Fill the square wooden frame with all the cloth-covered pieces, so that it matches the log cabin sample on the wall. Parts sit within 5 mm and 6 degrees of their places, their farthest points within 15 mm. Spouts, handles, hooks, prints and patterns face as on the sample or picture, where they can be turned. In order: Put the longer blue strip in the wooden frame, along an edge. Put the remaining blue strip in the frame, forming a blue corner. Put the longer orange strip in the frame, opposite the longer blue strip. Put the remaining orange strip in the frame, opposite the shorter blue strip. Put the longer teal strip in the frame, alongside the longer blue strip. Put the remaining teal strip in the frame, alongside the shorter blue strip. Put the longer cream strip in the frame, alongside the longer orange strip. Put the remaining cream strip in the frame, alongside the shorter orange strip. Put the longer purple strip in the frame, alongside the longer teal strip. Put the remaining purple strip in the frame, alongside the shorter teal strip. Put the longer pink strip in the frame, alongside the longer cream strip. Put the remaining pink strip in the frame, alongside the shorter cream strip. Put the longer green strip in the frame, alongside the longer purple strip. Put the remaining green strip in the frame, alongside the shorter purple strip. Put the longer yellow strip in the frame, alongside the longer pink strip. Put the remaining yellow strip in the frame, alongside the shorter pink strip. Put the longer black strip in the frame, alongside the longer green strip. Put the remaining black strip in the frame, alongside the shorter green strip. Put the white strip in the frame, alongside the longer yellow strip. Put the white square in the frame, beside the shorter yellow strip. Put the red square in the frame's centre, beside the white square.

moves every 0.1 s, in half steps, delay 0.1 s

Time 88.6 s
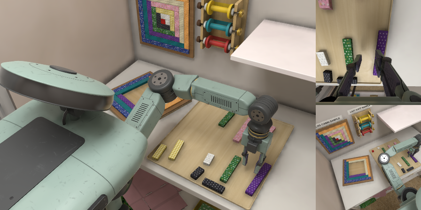C539 R571719430499600500579501439035e500669482

R518514487
hold
R500500500
hold
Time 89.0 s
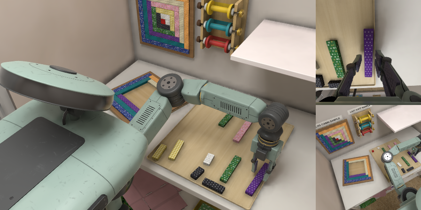C539 R575721427500600500577500437035e502670480

hold
hold
R501512502
R501524502
R500528500
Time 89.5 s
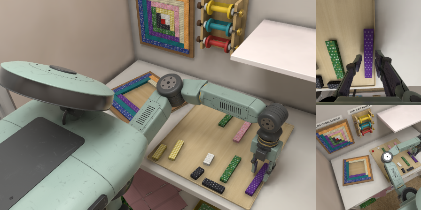C539 R575724427500600500577500437035e502671481

R500522500
R500512500
hold
hold
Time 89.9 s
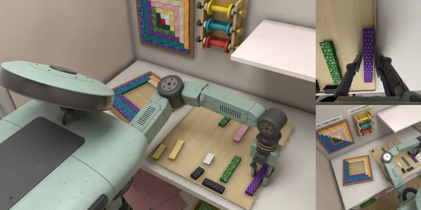C539 R575727427500600500577500437035e503672481

R500500500500500500479
hold
hold
hold
hold
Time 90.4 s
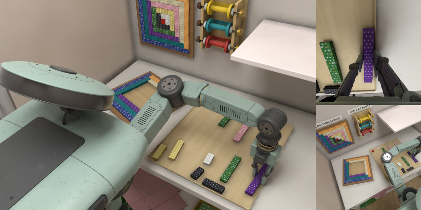C539 R575727427500600500577500437025e503672481

hold
hold
hold
hold
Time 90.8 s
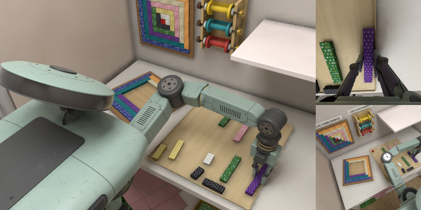C539 R575727427500600500577500437024e503672481

hold
R500474500
R499452503
R487454516e483486507
R471474535500502500500
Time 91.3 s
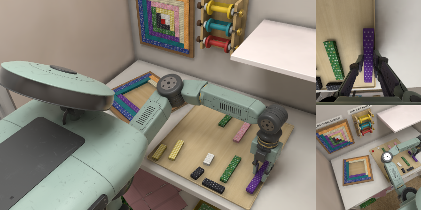C539 R575720428500600500577500437024e501669481

R452486560500504500500
R437490580500504500500
R424496594500504500500
R420500599500504500500
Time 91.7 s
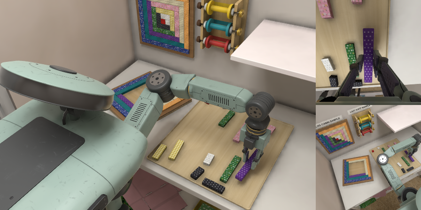C539 R564717441501600500576499435024e485670491

R421500601501504502500e396520543
R423500600501504502500e399520533
R420500602503506501500e393522528
R419500600503506501500e393522521
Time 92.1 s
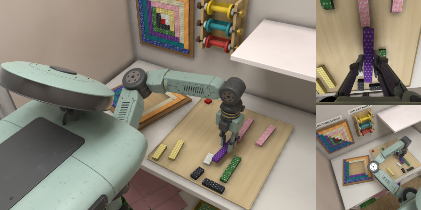C539 R547717463501600500574499432024e461674499

R421502596501504502500e395510510
R421504601501504502500e393490496
R420506602501504502500
R420506599502504499500
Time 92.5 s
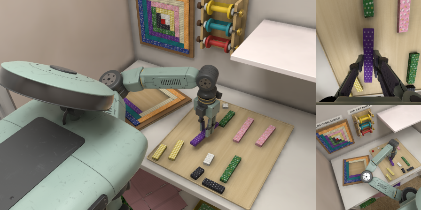C539 R530718484502600501571500430024e439675499

R422500598502504499500e415508486
R420492602501506502500e420486475
R422492598501506502500e430490476
R421496601502504499500
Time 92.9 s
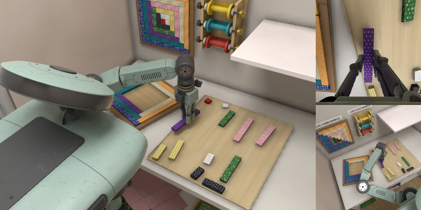C539 R513718505502600501568500427024e422676495

R422500598502504499500
R420500599503504501500
R422500598503504501500e462484477
R422500598503504501500e472480481
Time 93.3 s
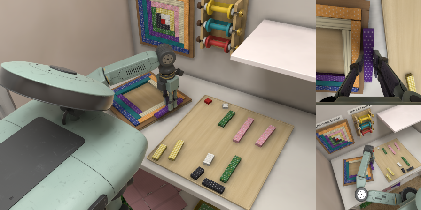C539 R496717526503600502566499425024e412677492

R420498599503504501500
R421500601502506499500
R420500602
R421502601503504501500
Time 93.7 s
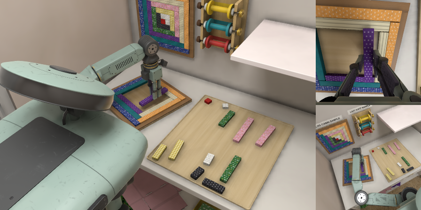C539 R479717547504600502563499423024e409678490

R427504592503504501500
R438508579503504501500
R455512558501504502500
R471514539
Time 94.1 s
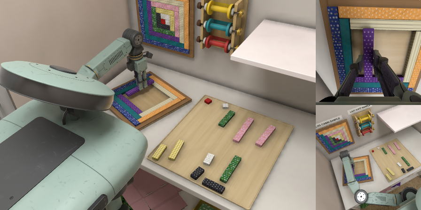C539 R464718565504600502561499421024e412679492

R491508518
hold
R503500501
hold
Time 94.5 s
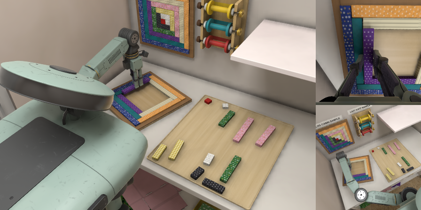C539 R462720569503600502561500420024e413680493

R500502500
R502508499
R502516499
R499514498502500499500
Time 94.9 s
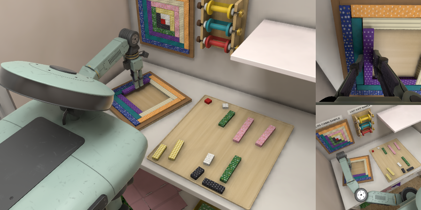C539 R462722569503600502561500420024e412681493

R493506497
R494506499497500502500
R498512504493500507500
R499512506
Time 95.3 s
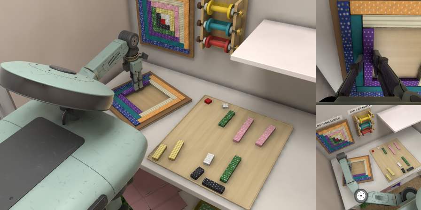C539 R461724569501600500561500420024e413681493

R499504506
hold
R499502503
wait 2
R500502500500500500511
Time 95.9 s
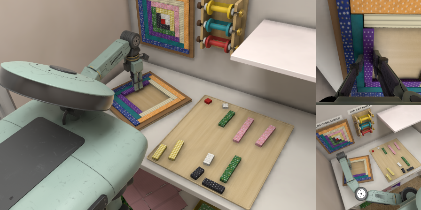C539 R461724569500600500561500420024e414681494

hold
hold
hold
hold
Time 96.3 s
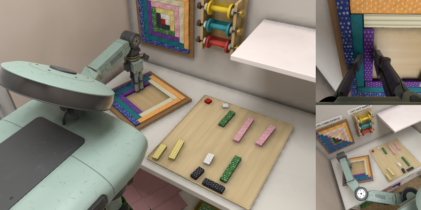C539 R461724569500600500561500420035e414681494

hold
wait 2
R498488501
R502476499
R519470489
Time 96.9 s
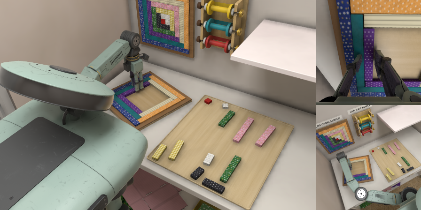C539 R460723570500600500561500421035e415680494

R537476477500498500500
R562480457500496500500
R584486442500494500500
R600494431500492500500
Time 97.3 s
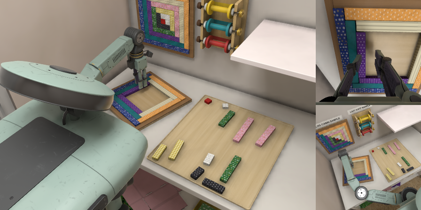C539 R470718563500600500562500422035e416677494

R604500428500492500500
R604500428500492500500
R604498428499492498500
R607498426499492498500
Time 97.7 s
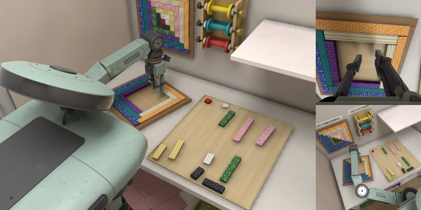C539 R492717548500600501567501426035e422675495

R604500428497492499500
R605500427497492499500
R604500428500492500500
R605500427500492500500
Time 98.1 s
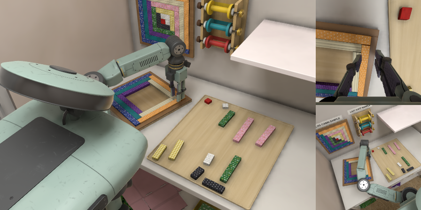C539 R514717533500600500571500430035e434673498

R607502426499492498500e575498509
R605510427499494498500e581502507
R602518429500494500500e580504503
R602518429500492500500
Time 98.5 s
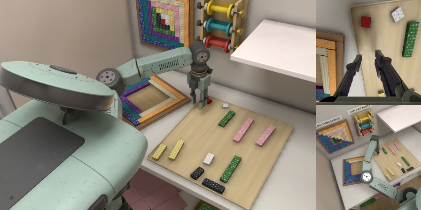C539 R536719517500600500575500433035e451672499

R604514428499492498500
R605508427501492497500
R604502428501492497500
R592500436500494500500
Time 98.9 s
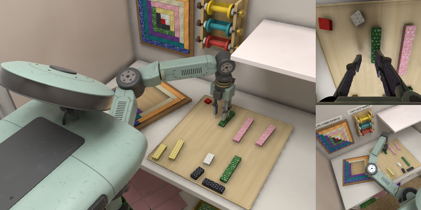C539 R558721502500600500579500438035e471672496

R582500443500494500500
R561500458
R541498472501498497500
R520498486
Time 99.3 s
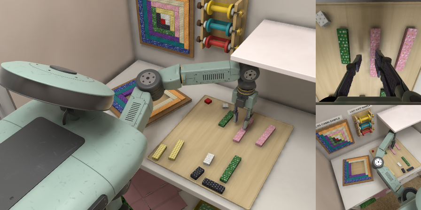C539 R574721490499600500581500441035e485672492

hold
hold
hold
R501514502
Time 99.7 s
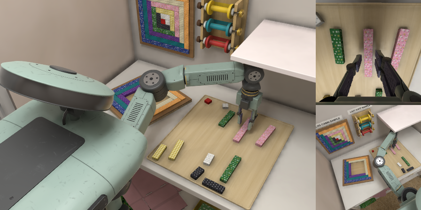C539 R575721490500600500581500441035e485672491

R501526502
R500528500
R497522499
R500512500
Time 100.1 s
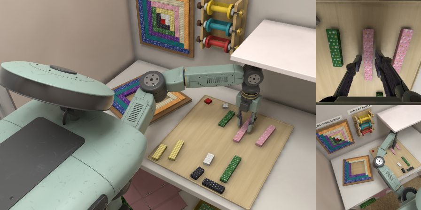C539 R575726490500600500581500441035e485674492

R500504500
hold
R500500500500500500479
hold
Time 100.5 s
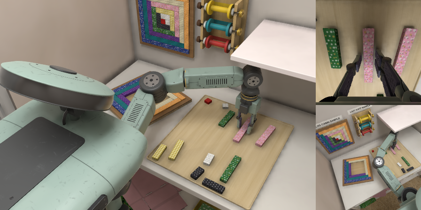C539 R575727490500600500581500441035e485674492

hold
hold
hold
hold
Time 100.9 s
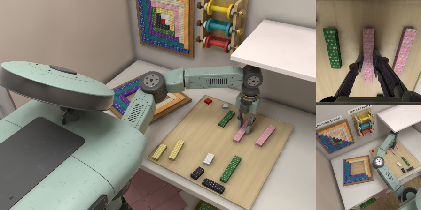C539 R575727490500600500581500441025e485674492

hold
hold
hold
hold
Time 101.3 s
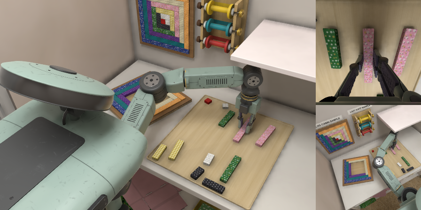C539 R575727490500600500581500441024e485674492

R500478500
R497460502500498500500
R484468511500492500500
R463490528500486500500
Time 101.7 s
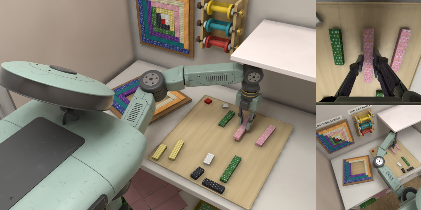C539 R574721491500600500582500443024e484672492

R439500549500476500500
R417498567500466500500
R404498576500462500500
R398500581500460500500
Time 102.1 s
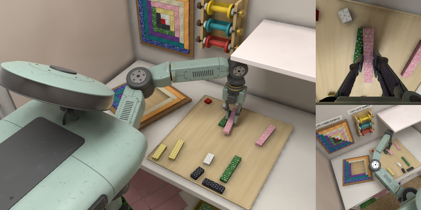C539 R556721505501600501594499466024e468670496

R398492581501458502500e409496512
R398484581503458501500
R398482581503458501500
R400486577501460502500
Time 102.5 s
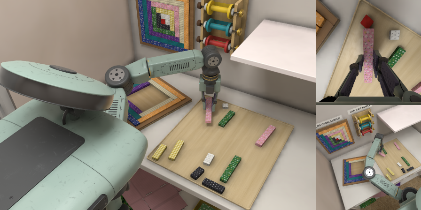C539 R537719520501600502600499492024e449669498

R398492581501458502500
R399496579501460502500
R396498582501458502500
R399500579501460502500
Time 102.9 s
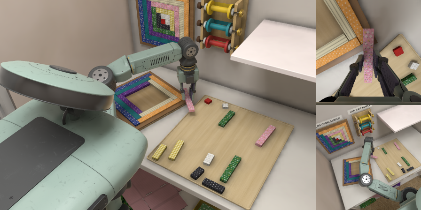C539 R515717537500600503598500522024e435668496

R398500581503458501500
R399502579503460501500
R408504574503462501500
R418508564501466502500
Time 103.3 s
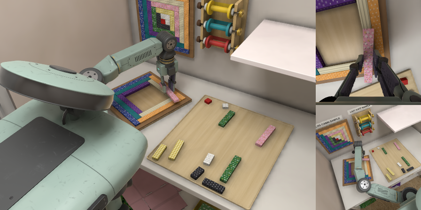C539 R494718554499600503587499549024e426668494

R438512548501476502500
R461512532501486502500
R481508515501492502500
hold
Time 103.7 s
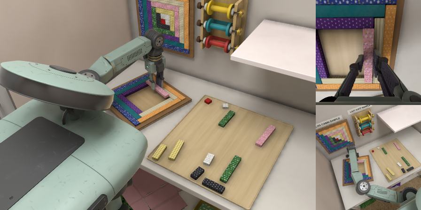C539 R485720561497600503580500560024e424670494

hold
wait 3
R502498499
hold
hold
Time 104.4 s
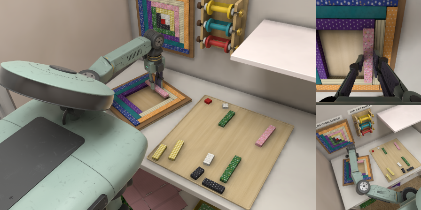C539 R485720561497600504580500561024e424670494

hold
R503508501
R503516501
R505514497
R507506495
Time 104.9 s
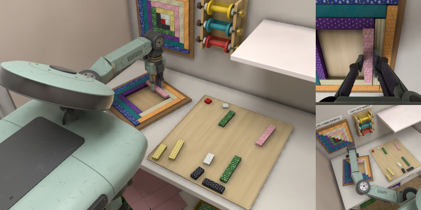C539 R485722561497600503580500561024e424670494

R506508498498500497500
R504514502493500493500
R503514505
R505506507
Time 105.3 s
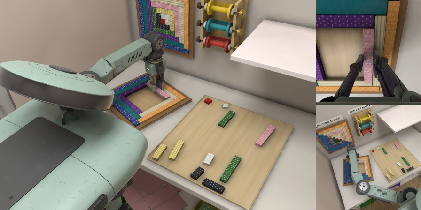C539 R486724561500600500580500560024e424673495

hold
hold
hold
R501500502500500500511
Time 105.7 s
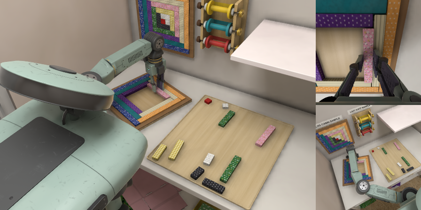C539 R486724561500600500580500560024e425673496

hold
hold
hold
hold
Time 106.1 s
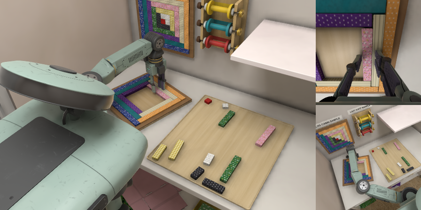C539 R487724562500600500580500560035e426673496

hold
R500500500
hold
R500494500
R500482500
R510474493500504500500
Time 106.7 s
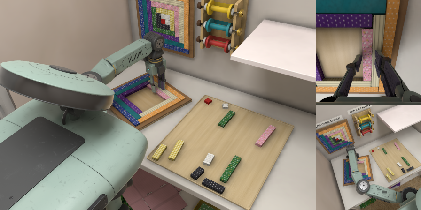C539 R487723562500600500580500560035e426672496

R527472479500510500500
R552478459500518500500
R578484441500528500500
R595492427500534500500
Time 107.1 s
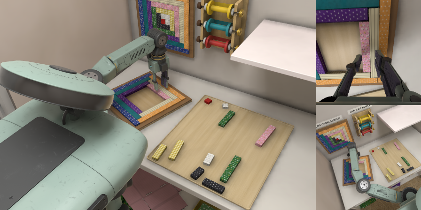C539 R494718556500600500585500553035e429669495

R605496420500538500500
R607498416500540500500
R608500418500540500500e556504510
R611500414499540498500
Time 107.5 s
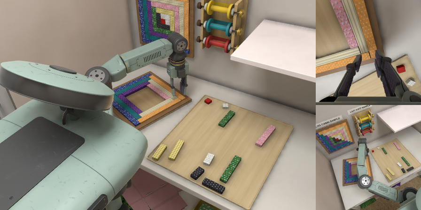C539 R519717537500600501597500523035e439668497

R611502414499540498500
R607506419500538500500
R608520418500538500500
R607524419499538498500
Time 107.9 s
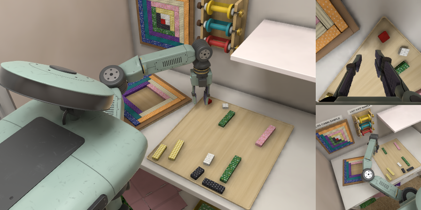C539 R542719519500600501600500495035e455669498

R607516416499540498500
R609504415500540500500
R611500414500540500500
R609500415499540498500
